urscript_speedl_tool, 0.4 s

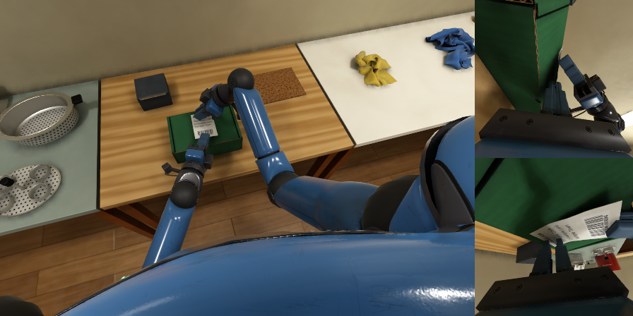R -132 632 502, -64 76 11, -17 1 -99, 13. L -108 636 405, 15 22 96, 3 -98 21, 0. Base. Camera 732, 0 89 46, 100 0 0

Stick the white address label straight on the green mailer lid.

speedl(in_tool([0.000, 0.000, 0.000, 0.00, 0.00, 0.00]), a=5) # right
rq_move(220) # right
speedl(in_tool([0.000, 0.000, 0.000, -0.01, 0.00, -0.01]), a=5) # left
rq_move(214) # left
set_base([0.000, 0.000, 0.000])
